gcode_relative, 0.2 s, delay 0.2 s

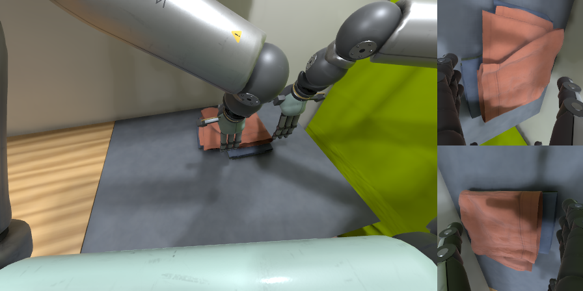R 534 -229 154, 38 7 -92, -91 -15 -39, 126, tips 0 -75 145, 23 74 147, 0 74 147, -23 74 147. L 491 -40 150, 49 9 -86, 85 15 50, 126, tips 0 75 145, 23 -74 147, 0 -74 147, -23 -74 146. Base. Head -3 52. Camera 134 2 513, 61 -3 -79, -5 -100 0

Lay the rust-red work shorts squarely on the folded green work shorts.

T1 G91 G1 X-21.7 Y-5.9 Z11.2 A0.0 B0.3 C0.0 S126.1
T2 G91 G1 X-20.2 Y-2.9 Z12.1 A-0.1 B0.3 C0.0 S126.1
